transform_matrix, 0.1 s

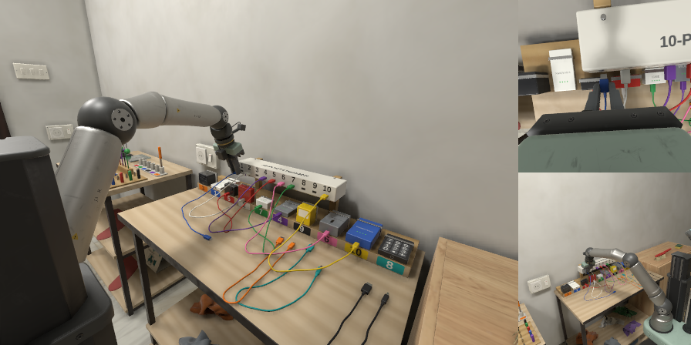R 238 -630 145, 0 -37 -93, -100 0 0, 16. Base. Camera -393 -30 423, 62 -72 -31, -76 -65 2
matrix: 0.005 -1.000 0.001 0.238 -0.928 -0.005 -0.373 -0.630 0.373 0.000 -0.928 0.145; gripper: 0.016
base: 0.000 0.000 0.000

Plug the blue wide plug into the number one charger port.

matrix: 0.004 -1.000 0.002 0.237 -0.927 -0.005 -0.374 -0.637 0.374 -0.001 -0.927 0.145; gripper: 0.000
